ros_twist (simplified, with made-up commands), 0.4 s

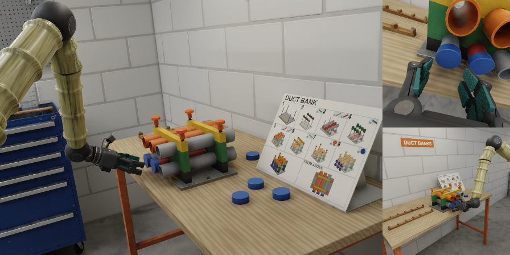R 797 -115 46, 69 -55 -47, -62 -78 -1, 63. Base. Camera -253 -975 526, 84 48 -25, 47 -88 -10

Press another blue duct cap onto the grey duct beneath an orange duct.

twist: {linear: {x: 0.019, y: 0.081, z: 0.051}, angular: {x: 0.18, y: -0.18, z: -1.02}}
gripper: {position: 0.043}
cmd_vel: {linear: {x: 0.000, y: 0.000}, angular: {z: 0.000}}
